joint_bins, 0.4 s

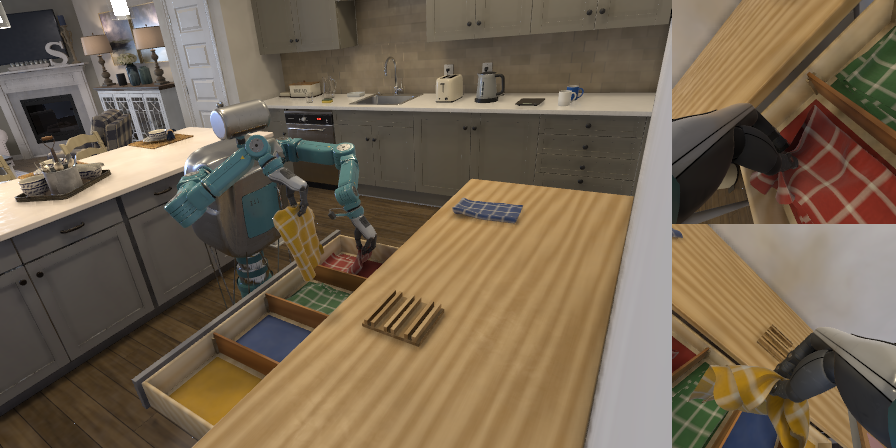R joints 107 46 -64 100 68 -94 47, 581 -238 1117, 5 0 -100, 100 0 5, 2, tips 14 32 126, 22 47 124, 4 50 125. L joints 98 13 -102 74 68 -67 68, 601 40 839, -22 0 -97, -97 0 22, 0, tips 14 -36 125, 18 -51 126, 4 -51 126. Torso joints 234. Base. Camera 1393 -1101 1616, -56 71 -43, 81 58 -11

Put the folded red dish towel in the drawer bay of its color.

128 128 128 128 128 128 128 0 128 128 128 128 128 128 128 128 128 120 117 119 101 123 147 121 0 128 128 128 128 128 128 128 128 128 127 128 128 128
